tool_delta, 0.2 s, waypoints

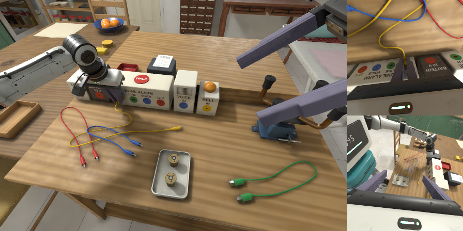R 127 156 214, -77 63 6, 6 -2 100, 128. L -220 437 494, 6 94 34, -99 0 17, 11. Base. Head 10 47. Camera 486, 0 73 68, 100 0 0

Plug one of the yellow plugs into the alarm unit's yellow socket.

R500499499 L500500499500500500514 B500500500
